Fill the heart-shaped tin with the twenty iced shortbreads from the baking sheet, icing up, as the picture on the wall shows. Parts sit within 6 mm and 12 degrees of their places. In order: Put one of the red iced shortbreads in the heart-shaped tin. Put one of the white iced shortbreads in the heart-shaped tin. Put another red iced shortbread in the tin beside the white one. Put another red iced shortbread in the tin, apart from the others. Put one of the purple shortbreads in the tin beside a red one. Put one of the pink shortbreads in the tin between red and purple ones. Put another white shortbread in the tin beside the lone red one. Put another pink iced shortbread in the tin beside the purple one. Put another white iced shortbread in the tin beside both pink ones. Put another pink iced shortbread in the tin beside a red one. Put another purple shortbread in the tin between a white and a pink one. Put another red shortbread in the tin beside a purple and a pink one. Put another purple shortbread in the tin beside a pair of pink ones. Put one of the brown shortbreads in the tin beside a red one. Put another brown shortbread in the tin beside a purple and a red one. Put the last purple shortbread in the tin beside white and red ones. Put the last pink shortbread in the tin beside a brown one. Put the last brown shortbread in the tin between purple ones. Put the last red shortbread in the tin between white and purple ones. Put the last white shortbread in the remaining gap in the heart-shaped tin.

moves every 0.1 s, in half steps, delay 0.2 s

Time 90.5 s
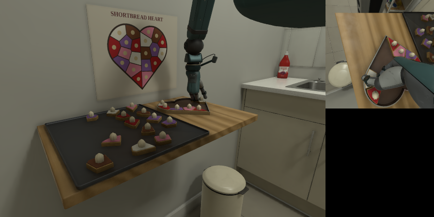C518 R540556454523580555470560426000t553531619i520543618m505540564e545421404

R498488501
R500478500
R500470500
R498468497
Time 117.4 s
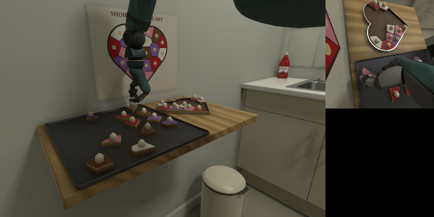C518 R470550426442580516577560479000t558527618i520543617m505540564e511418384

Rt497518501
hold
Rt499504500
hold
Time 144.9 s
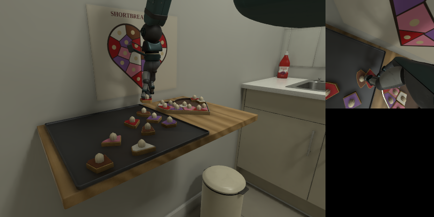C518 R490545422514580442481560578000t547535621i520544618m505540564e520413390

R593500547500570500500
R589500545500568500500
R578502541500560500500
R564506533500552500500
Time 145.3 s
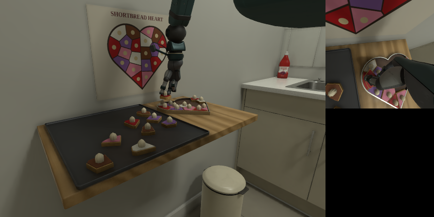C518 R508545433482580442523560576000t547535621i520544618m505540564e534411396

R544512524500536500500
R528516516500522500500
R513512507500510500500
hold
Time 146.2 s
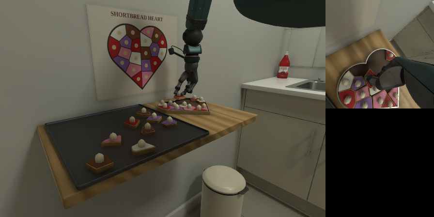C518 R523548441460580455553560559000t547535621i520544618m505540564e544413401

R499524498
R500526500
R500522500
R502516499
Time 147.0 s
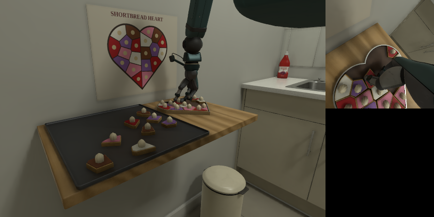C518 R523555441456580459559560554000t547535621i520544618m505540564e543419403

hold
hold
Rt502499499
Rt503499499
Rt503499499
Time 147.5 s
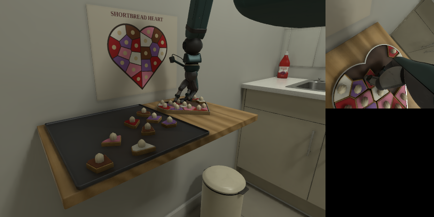C518 R523556441456580459559560554000t547535621i520544618m505540564e543419403

Rt502499499
Rt502498499
Rt501498500
Rt501497501
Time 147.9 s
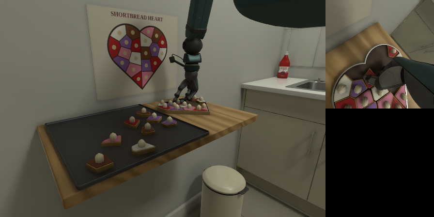C518 R523556441456580459559560554000t551534620i520543618m505540564e543419403

Rt501497501
hold
Rt501498500
hold
Rt501498500
Rt505498498
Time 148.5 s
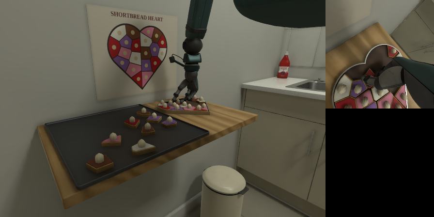C518 R523556441456580459559560554000t553529620i520543618m505540564e543419403

R500498497
R502494496
R502488499
R502480499
R500470500
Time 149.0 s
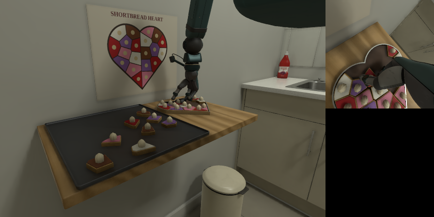C518 R523555440456580459559560554000t558527618i520543618m505540564e543419403

R499466498
R495472491500496500500
R488484479500492500500
R478490462500488500500
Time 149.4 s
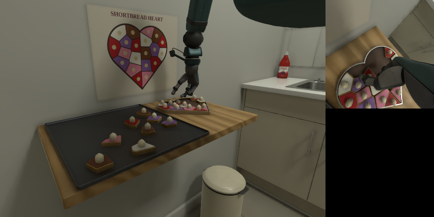C518 R523549440456580459559560554000t558527618i520543618m505540564e544414401

R468492446500484500500
R459494435500478500500
R455500426500476500500
R454500422500474500500
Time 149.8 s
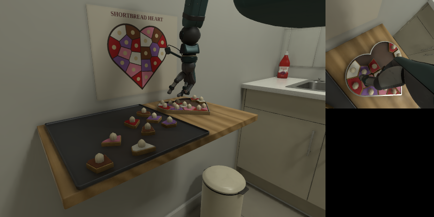C518 R518547431460580455553560560000t558527618i520543618m505540564e540409398

R454500422500474500500
R454500422500474500500
R454500425500476500500
R459504431499478498500
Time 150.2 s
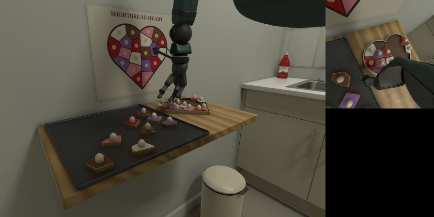C518 R508547414469580449540560569000t558527618i520543618m505540564e532406392

R466508443499482498500
R476514460500486500500
R486518475500492500500
R494512489500496500500
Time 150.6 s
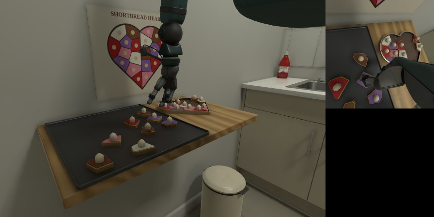C518 R501548401477580445531560574000t558527618i520543618m505540564e523404386

R498504497
hold
hold
Rt501485499
Rt499500500
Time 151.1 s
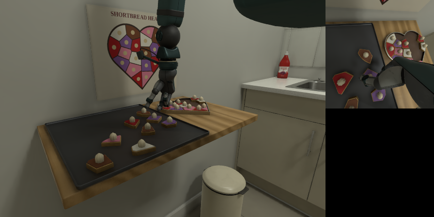C518 R499550397479580444527560575000t558527618i520543618m505540564e520406385

Rt497513501
Rt497518501
Rt498511500
Rt499503500
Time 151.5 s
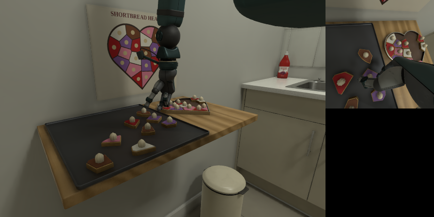C518 R499550398479580444527560575001t557526619i520543618m505540564e520406385

hold
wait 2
R500508500t500498500
R501516502
R500522503
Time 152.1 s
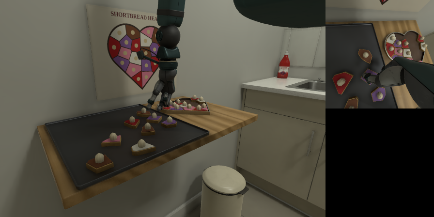C518 R499551398479580444527560575000t555536619i520543618m505540564e520406385

R500524500
R500520500
R500514500t500501500
hold
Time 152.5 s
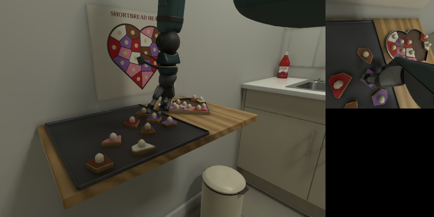C518 R499555398479580444528560575000t555534619i520543618m505540564e519410387

R500502500
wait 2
Rt496499501
Rt496498501
Rt496499501
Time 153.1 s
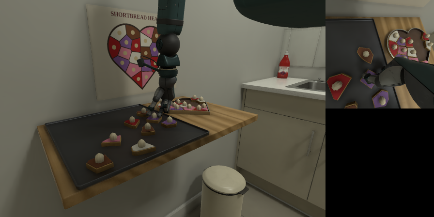C518 R499556398479580444527560575000t555535619i520542618m505540564e518412387

Rt496501501
Rt496502501
Rt496502500
Rt496502500
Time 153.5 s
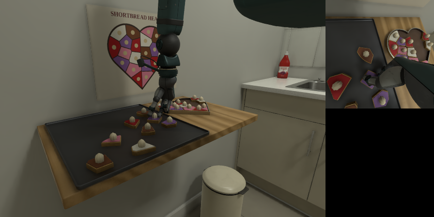C518 R499556398479580444527560575000t550534621i520542618m505540564e518412387

Rt497504500
Rt497504500
Rt497502500
Rt497502501
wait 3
R502500499
R502498499
R500494500
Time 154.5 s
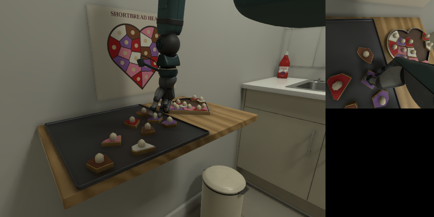C518 R499556398479580444527560575000t547535622i520543618m505540564e518412387

R500486500
R500478500
R500468500
R503462500499502498500
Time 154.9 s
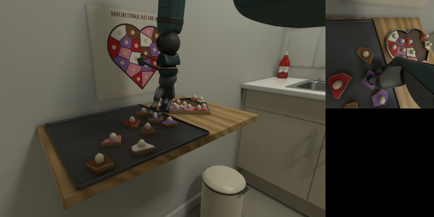C518 R499555398479580444528560575000t547536622i520543618m505540564e519410387

R512464509499506498500
R526472520500512500500
R548482539500520500500
R568488554500528500500
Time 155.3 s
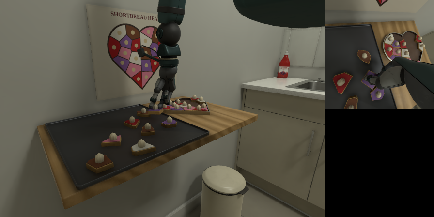C518 R499548398479580444529560575000t547536622i520543618m505540564e521404385

R585494566500536500500
R595498576500540500500
R599500578500542500500
R596500574500542500500
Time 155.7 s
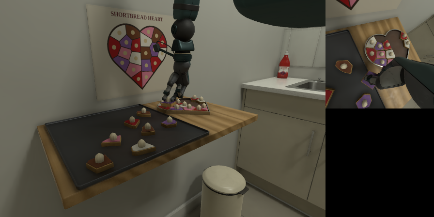C518 R513545409467580450543560567000t547536622i520543618m505540564e533401390

R586502567500538500500
R573508557500532500500
R551514539500522500500
R531516524500514500500
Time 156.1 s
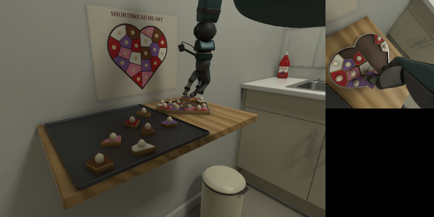C518 R533545426454580461561560551000t547536622i520543618m505540564e549403397

R514510512
hold
hold
hold
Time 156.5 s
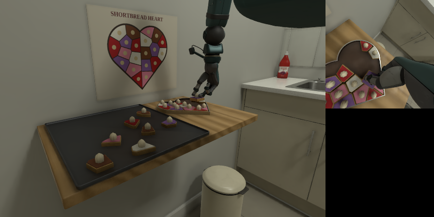C518 R540547432450580467567560543000t547536622i520543618m505540564e555407400

R498508501500504500500
R498514501500506500500
R498522501
R500526500
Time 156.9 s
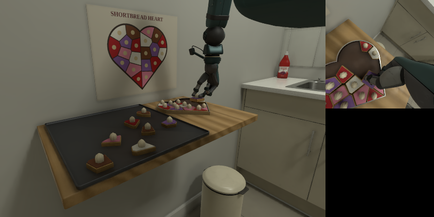C518 R540549432449580468568560542000t547536622i520543618m505540564e554407400

R500524500
R500520500
R500516497
R501514494
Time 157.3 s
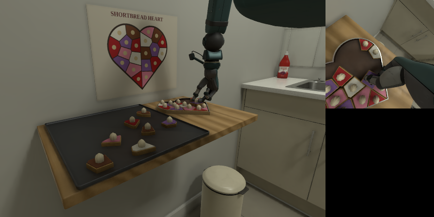C518 R540554432449580468568560541000t547536622i520543618m505540564e554411402

R499508496
R499504498
R500502500
hold
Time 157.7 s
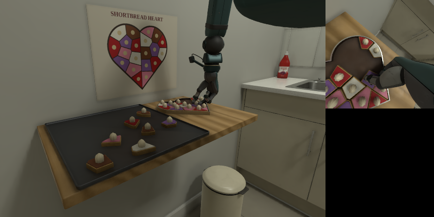C518 R540556432449580468568560542000t547536622i520543618m505540564e554414403

hold
Rt502499499
Rt503499499
Rt503499499
Rt503499499i500501500
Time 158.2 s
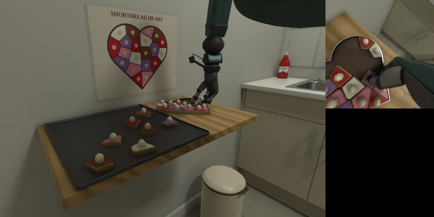C518 R540556432449580468568560542000t549535621i520543618m505540564e554414403

Rt503499499
Rt501499500i501500500
Rt501499500i500499500
Rt501499499
Rt500499500
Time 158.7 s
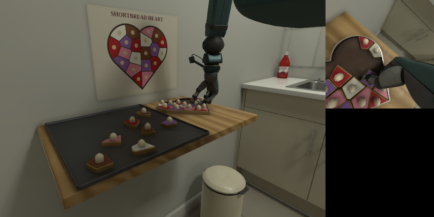C518 R540556432449580468568560542000t552534620i521543618m505540564e554414403

Rt500498500
Rt501498500i500501500
Rt501498500
Rt505495498
R502498499
R500496497t503497499
R500488497
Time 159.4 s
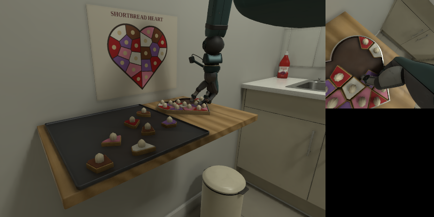C518 R540556432449580468568560542000t556529619i520543618m505540564e554414403

R502480499
R502470499
R499466498
R493472491
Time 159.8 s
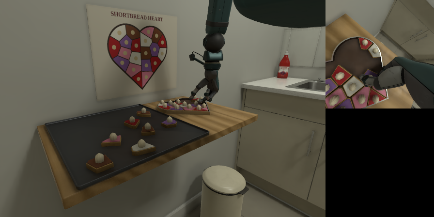C518 R540553431449580468568560542000t558527618i520544618m505540564e554412402

R483484478500502500500
R469490461
R457492445500504500500
R447496432
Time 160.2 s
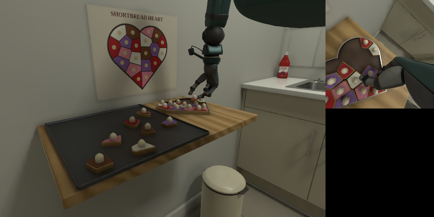C518 R538548428448580469569560541000t558527618i520544618m505540564e553406400

R440500423500504500500
R437500420500504500500
R436500418500504500500
R439500418500504500500
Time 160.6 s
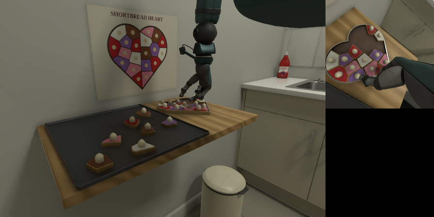C518 R526547413447580471570560539000t558527618i520544618m505540564e544402395

R439500418500506500500
R437500420
R437500420499504498500
R439500418499504498500
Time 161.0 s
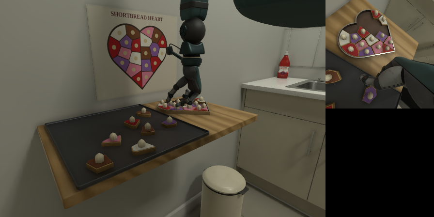C518 R513547395446580473571560537000t558527618i520544618m505540564e529401388

R440500420500504500500
R447502430500504500500
R454506442500504500500
R468514459
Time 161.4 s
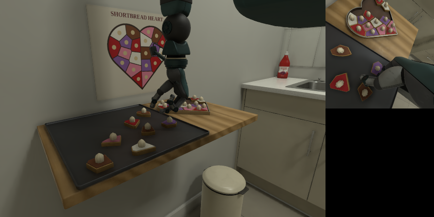C518 R499547378446580474572560535000t558527618i520544618m505540564e515400376

R480518475
R491512489
R498504497
hold
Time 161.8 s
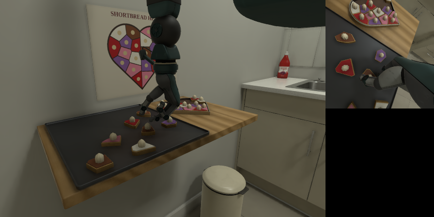C518 R493550370445580475573560533000t558527618i520544618m505540564e506403368

hold
Rt501493500
Rt498508501
Rt497511501
hold
Rt499505500
Rt500501500
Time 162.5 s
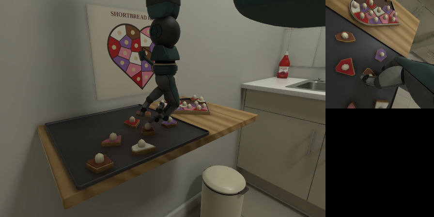C518 R493550370445580475573560533000t556532619i520544618m505540564e506403368

hold
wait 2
R501508502t500498500
R501516502
R501522502
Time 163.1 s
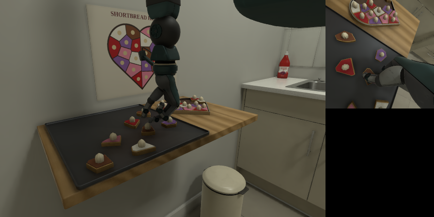C518 R493550370445580475573560533000t555536619i520544618m505540564e506403368

R500524500
R500520500
R500514500
hold
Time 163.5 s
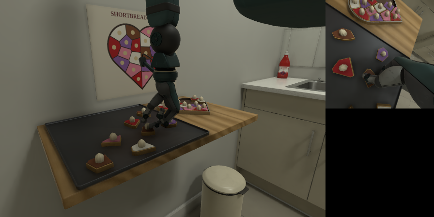C518 R493555370445580475573560533000t555534619i520544618m505540564e504407369

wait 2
Rt496498501
hold
Rt496501501
Rt496502501
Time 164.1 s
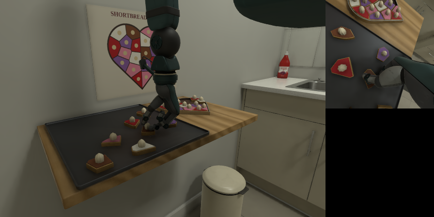C518 R493557370445580475573560533000t555534619i520543618m505540564e503409370

Rt496503501
Rt496502501
Rt496502500
Rt496502501i500499500
